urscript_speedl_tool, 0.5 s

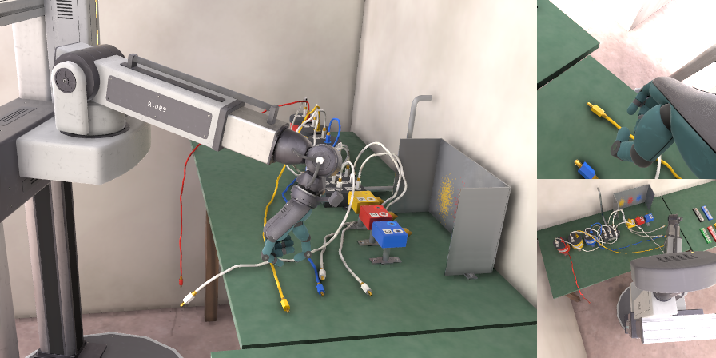R 78 645 1104, 21 98 -6, -94 18 -29, 8, tips 17 28 104, 18 67 105, 6 36 87, -8 31 78, -18 32 70. Base. Camera 1518, 2 38 93, 100 -5 0

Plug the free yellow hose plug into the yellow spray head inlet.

speedl(in_tool([0.018, 0.014, 0.050, -0.08, -0.03, 0.12]), a=5)
rq_move(232)
set_thumb([0.000, 0.000, 0.000])
set_index([0.000, 0.000, 0.000])
set_middle([0.000, 0.000, 0.000])
set_ring([0.000, 0.000, 0.000])
set_little([0.000, 0.000, 0.000])
set_base([0.000, 0.000, 0.000])
